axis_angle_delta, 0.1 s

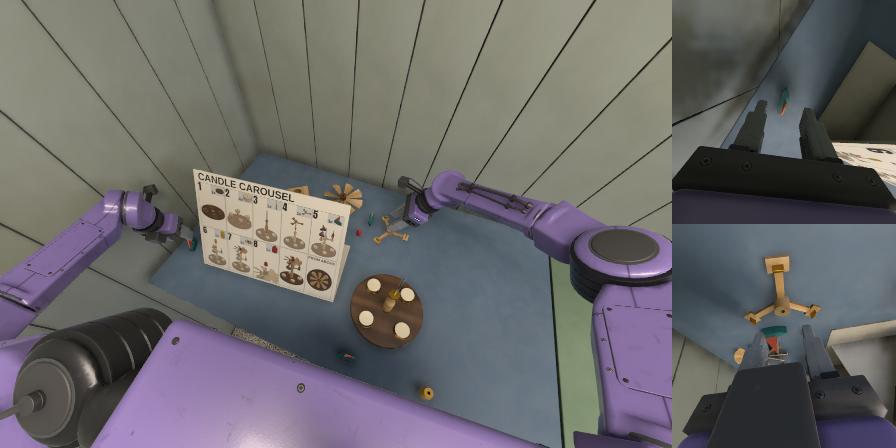R 599 -25 69, 0 50 -87, -100 0 0, 45. L 350 580 79, 24 8 -97, 32 -95 0, 42. Base. Head 17 56. Camera 118 21 711, 54 16 -83, 29 -96 0

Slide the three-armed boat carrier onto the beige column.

right position: -0.1 0.3 -1.1
left position: 0.0 0.0 0.0; rotation: 0.69 -0.14 -0.71 0.1
base: 0.0 0.0 0.0
head: 0.1 0.0
